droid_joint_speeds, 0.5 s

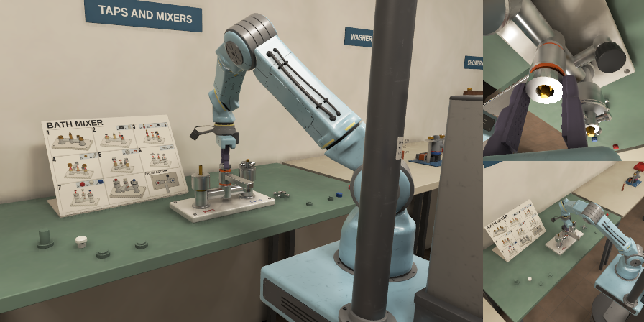R joints -35 43 -49 95 17 70 69, 592 35 143, 0 0 -100, 92 -40 0, 34. Torso joints 532. Base. Camera -381 664 397, 80 -57 -21, -58 -82 1

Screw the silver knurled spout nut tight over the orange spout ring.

[-0.30, 0.28, -0.65, 0.13, 0.39, 0.35, 1.64, 1.00, -0.001, 0.000, 0.000, 0.000]
